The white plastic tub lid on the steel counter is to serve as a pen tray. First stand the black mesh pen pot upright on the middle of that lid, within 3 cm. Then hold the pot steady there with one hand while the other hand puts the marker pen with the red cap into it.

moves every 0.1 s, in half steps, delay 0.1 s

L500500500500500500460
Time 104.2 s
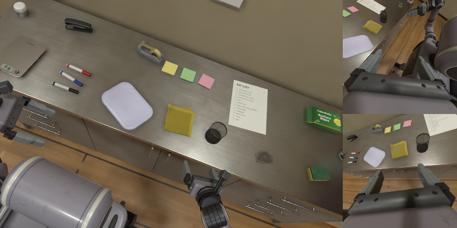C563 R558704299500565576597518484094e585726222 L438674317582556489499482402094e357704340

R504506505 L499510513503500503460
R511512510504500498500 L499524533506502508460
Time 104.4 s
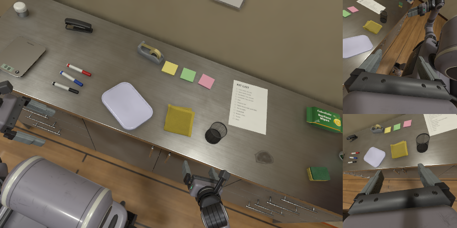C563 R558704299500565576597518484094e585726222 L438675318582557490499483401089e357704340

R521524519505502496500 L497542558510504513460
R529532527507502495500 L495558579513506516480
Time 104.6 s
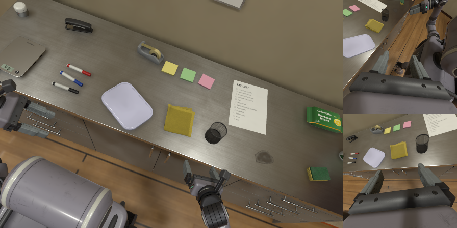C563 R560706301501563577597517484094e585731225 L437679324579561491499487401049e357707340

R534538533508502494500 L493566590517506519500
R538544538510502493500 L494568596519504520500
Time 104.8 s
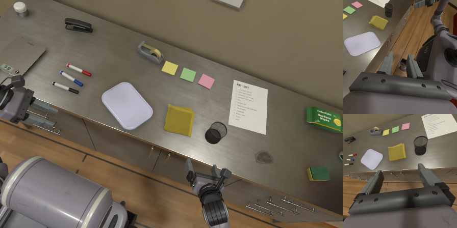C563 R564710305503561579598516484094e584738227 L437686333574566492497492400038e357710341

R542546541509502492500 L495568596520504522500
R543546538509504492500 L495568594518506523500e501516502
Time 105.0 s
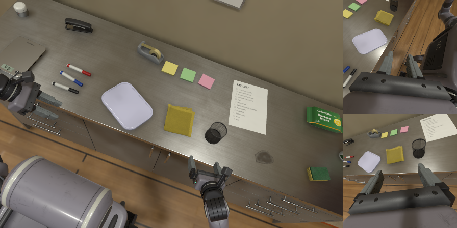C563 R568715309505558581598513485094e581745229 L436693343569572496496499400038e357713341

R543546538509504492500 L493568595518506521500e491506495
R541546539509502492500 L492568597519504520500e497506499
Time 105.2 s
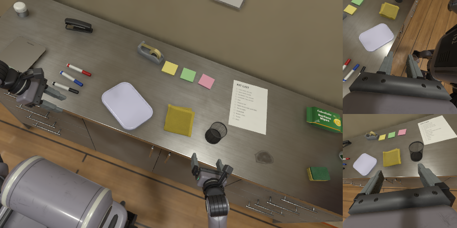C563 R573720313508555583598511484094e578751229 L435701353563578499493505400038e357714341

R541546539509502492500 L493566599519504520500e506510504
R541546539510504493500 L495566596519506520500
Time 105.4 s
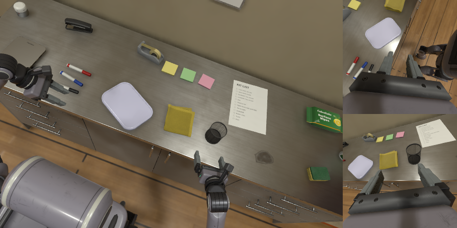C563 R577725317509552585598508484094e576756229 L434708363557582504490511401038e357715341

R541546539510504493500 L494568596519506520500
R541544539509502492500 L494566598520504522500
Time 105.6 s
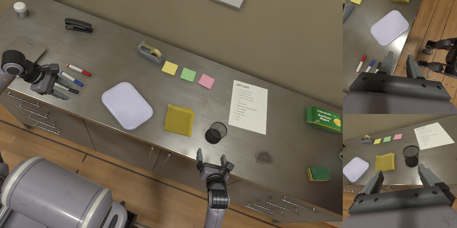C563 R581730322512548587598507483094e573761229 L434715373551586508487517402038e359717342

R541546539509502492500 L494566598520504522500
R543546538510502493500 L494566598519504520500
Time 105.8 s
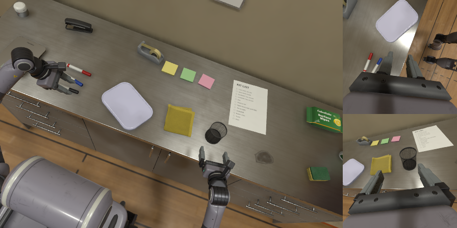C563 R586735326514545588598504483094e570764229 L433722384543589513483522404038e362718344

R539544535510502493500 L494566598519504520500
R533538531509502492500 L494566598519504520500
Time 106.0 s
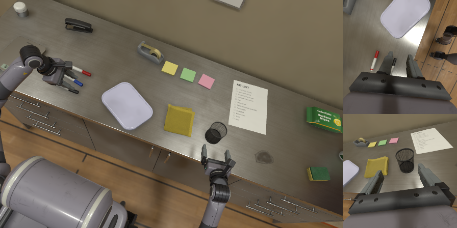C563 R590740330515542590598502482094e568767229 L432730394537591518480527406038e365719345

R526528526507502495500 L494564598519506520500
R519520518505502496500 L493564601519506520500
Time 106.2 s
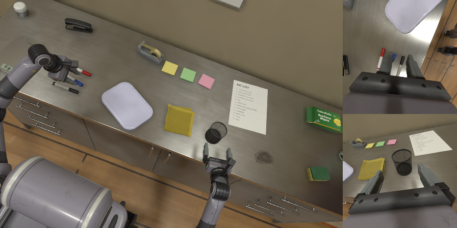C563 R593743333516539591598501482094e566769230 L431737404530593523475531408038e368719347

R511512510 L494562598519504520500
L495562596519504520500
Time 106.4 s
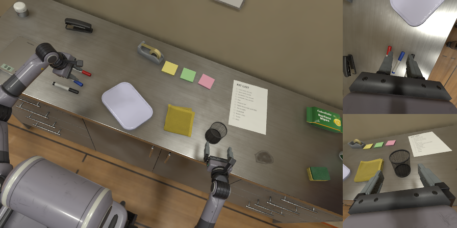C563 R594745334517538591598500482094e566769230 L430744414524593528471534411038e373720348

L498552581518504516500
L499538564514502512500
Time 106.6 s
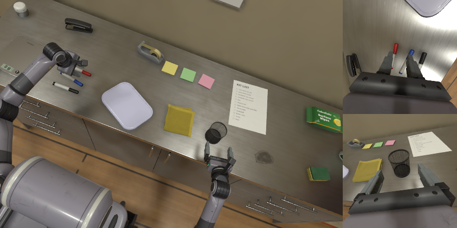C563 R594745334517538591598500481094e566769230 L430750423518593533467537413038e378720349

L500520539509502507500
R500500500
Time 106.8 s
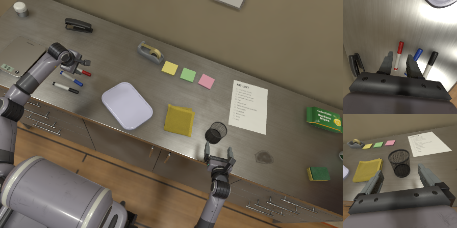C563 R594745334517538591598500481094e565769230 L429753428515592536465539415038e382720350

L502498504
hold
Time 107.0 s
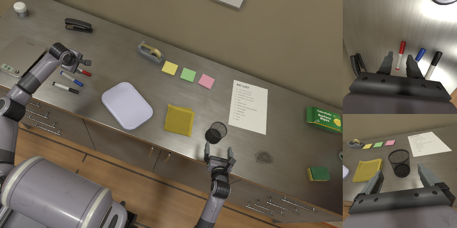C563 R594745334517538591598500481094e566769230 L429753428515592536464539415038e382720350

hold
hold
R502510521 L505516502500500500485
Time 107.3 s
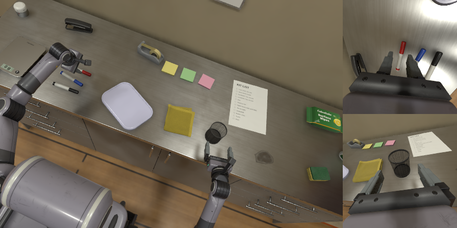C563 R594745334517538591598500481094e566769230 L430752428515592537464540415038e382720350

R507522541501500502500 L511534506
R509536561 L516556511496500502500
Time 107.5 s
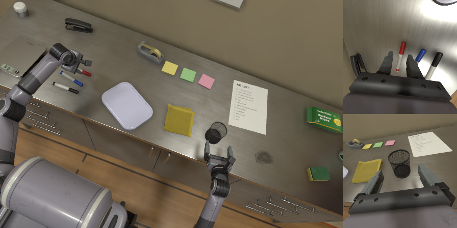C563 R595747338517538591598500481094e566770233 L430756429515592536464539415038e383722350

R511540571e491506554 L519564514
R511534571e490504557 L515558515498500501500
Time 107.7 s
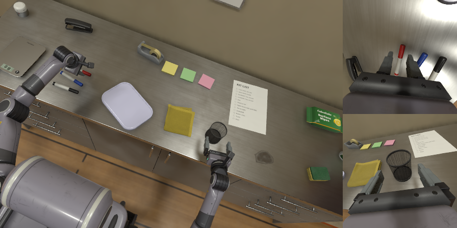C563 R597751345517538591598501481094e565770238 L432762430515593535464538415023e386723350

R510528563 L511548515
R509522551 L505532511
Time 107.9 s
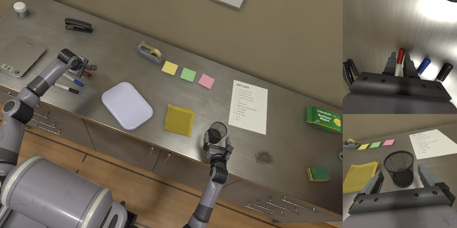C563 R598754352517538591598500481094e564770244 L434768432515593535464538415023e389725350

R507516541 L503522507500500500500
R504508524502498499500 L502512504
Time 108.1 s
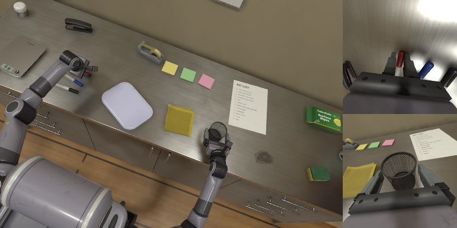C563 R599756357517538591598500481094e564770248 L434770432514593535464538415023e390726350

L501504502
R500502500500500500500
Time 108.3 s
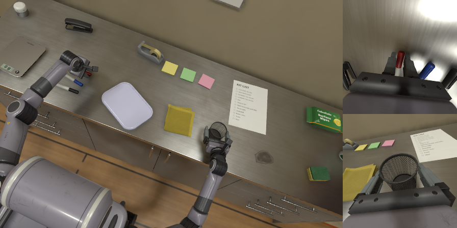C563 R599756358517537591598500482094e564770248 L434770432514593535464537415023e391726350

hold
hold
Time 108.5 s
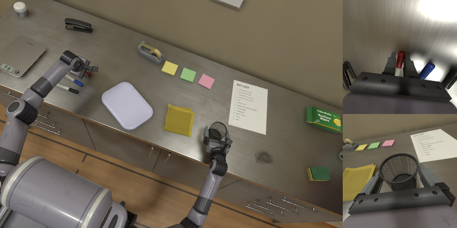C563 R599756358517537591598500482094e564770248 L434770432514593535464537415023e391726350

hold
R500500500500500500481 L501504502500500500488
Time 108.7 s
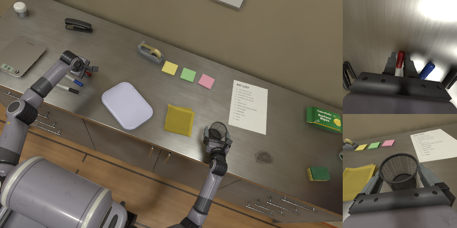C563 R599756357517537591598500482094e564770248 L434770432514593535464537415023e391726350

hold
hold
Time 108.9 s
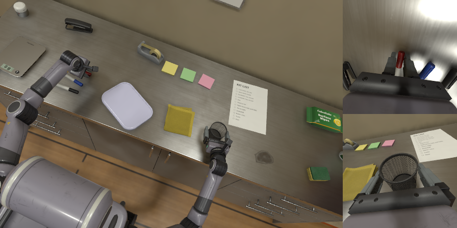C563 R599756357517537591598500482094e564770248 L434770432514593534464537415023e391725350

hold
hold
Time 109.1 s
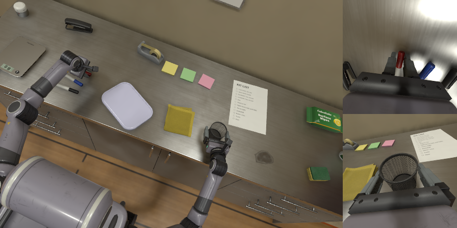C563 R599756357517537591598500482080e564770248 L434770433514593534464537415017e391725350

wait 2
R501500502500500500495 L500502500500500500493
hold
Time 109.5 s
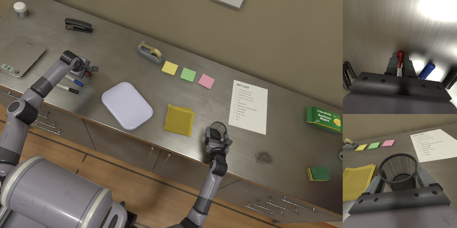C563 R599756357517537591598500482080e564770248 L434770433514593535464537415017e391726350

hold
hold
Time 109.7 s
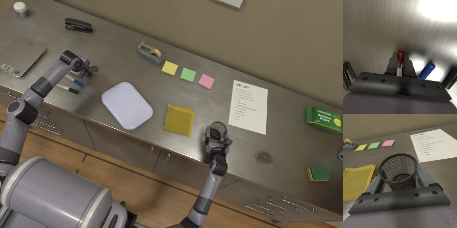C563 R599756358517537591598500482080e564770248 L434770433514593535464538415017e391726350

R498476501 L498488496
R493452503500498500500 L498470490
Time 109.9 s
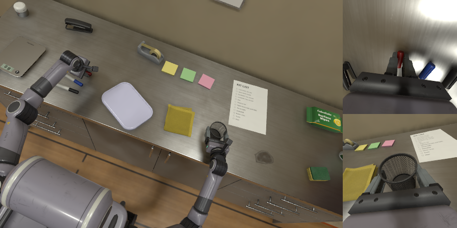C563 R599755358517537591598501482080e564769249 L434770432514593534464537415017e390725350

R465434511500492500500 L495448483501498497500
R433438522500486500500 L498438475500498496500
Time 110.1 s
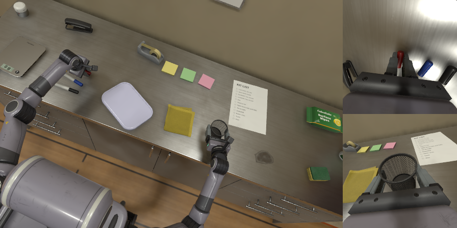C563 R596748359515537592599500484080e566767251 L434765431515593535465538415018e387724350

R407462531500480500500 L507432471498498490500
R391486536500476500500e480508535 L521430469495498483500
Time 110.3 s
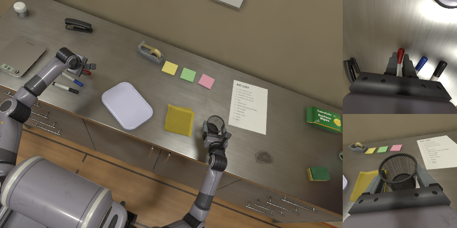C563 R587744362509538592600500491080e566766255 L434758428517592535467539414010e384722350

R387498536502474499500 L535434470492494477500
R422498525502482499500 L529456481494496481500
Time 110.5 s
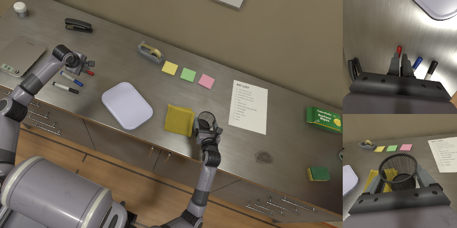C563 R575744366500537593600500500080e563767258 L437751425524591533471539413010e383720350

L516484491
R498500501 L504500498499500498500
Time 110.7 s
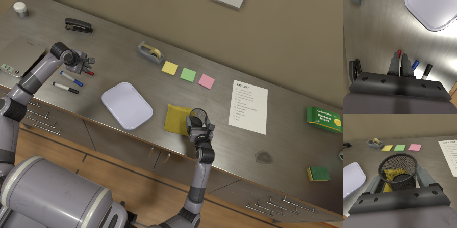C563 R571743367497537593600500503080e562767259 L439748423528591532473539412010e383720350

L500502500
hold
